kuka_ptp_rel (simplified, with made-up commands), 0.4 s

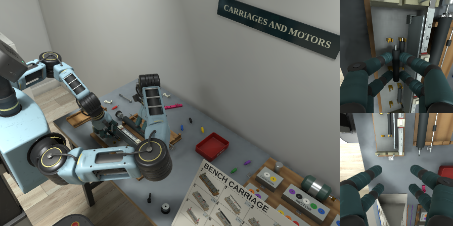R joints 108 54 -95 109 -77 96 -124, 443 -210 241, 0 0 -100, 100 -1 0, 44, tips 18 -30 131, 19 30 131, -19 30 131, -19 -30 131. L joints 84 24 -97 119 -117 87 98, 396 19 94, 30 1 -95, 95 0 30, 8, tips 19 11 131, 19 -13 131, -19 -12 131, -19 12 131. Torso joints 703. Base. Camera -88 -815 1039, 54 52 -66, 70 -71 3

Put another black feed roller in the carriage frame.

R: PTP_REL {A1 -0.01, A2 0.04, A3 0.00, A4 -0.02, A5 -0.01, A6 -0.01, A7 -0.06}
R: GRIP(45.0)
L: PTP_REL {A1 -0.44, A2 -0.14, A3 -0.26, A4 -0.26, A5 -0.54, A6 -0.19, A7 0.05}
L: GRIP(0.0)
